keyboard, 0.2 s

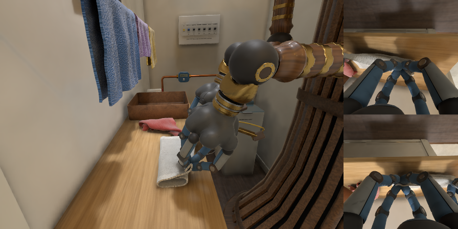R 80 283 561, -45 89 -5, -62 -36 -70, 9, tips 0 -16 176, 13 -3 174, -1 13 175, -12 1 174. L 42 288 387, -37 90 22, 59 41 -70, 5, tips 0 14 177, 8 2 174, 0 -10 175, -13 -3 176. Base. Camera 1202, -1 36 93, 100 3 0

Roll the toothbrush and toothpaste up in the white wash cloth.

R> x9 L> x5
